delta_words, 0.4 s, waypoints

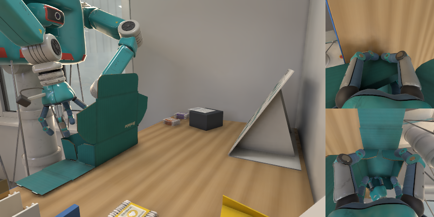R -270 156 536, 15 98 11, -29 -6 95, 86, tips 0 -50 123, 49 0 123, 0 50 123, -50 0 123. L -127 256 701, 46 88 -5, 86 -44 25, 16, tips 0 13 119, 12 0 119, 0 -16 120, -14 0 120. Base. Camera 1057, 0 20 98, 100 2 0

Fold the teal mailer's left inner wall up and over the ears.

R right 0 open 1t500500500i500500500m500500500r500500500 L left 1 down 8 tipaway 0 close 15t501492496i489505494m503505498r507505497
